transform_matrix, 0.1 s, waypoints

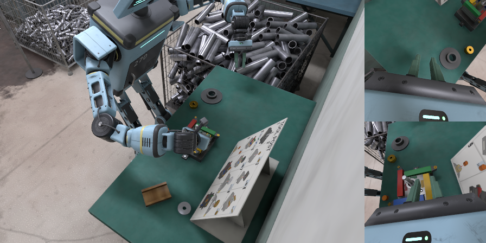R 587 -202 117, -5 76 -64, 100 7 0, 25. L 504 256 148, 40 -51 -76, -78 -62 0, 25. Base. Camera 922 -791 1003, -39 51 -76, 81 59 -1
right matrix: -0.047 0.997 -0.054 0.587 0.642 0.072 0.764 -0.202 0.766 0.001 -0.643 0.117; gripper: 0.025
left matrix: 0.474 -0.784 0.401 0.504 -0.594 -0.621 -0.512 0.256 0.650 0.005 -0.760 0.148; gripper: 0.025
base: 0.000 0.000 0.000

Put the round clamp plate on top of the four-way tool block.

right matrix: -0.043 0.998 -0.051 0.574 0.641 0.066 0.765 -0.173 0.766 0.000 -0.643 0.154; gripper: 0.063
left matrix: 0.478 -0.781 0.401 0.504 -0.594 -0.624 -0.508 0.257 0.647 0.005 -0.762 0.149
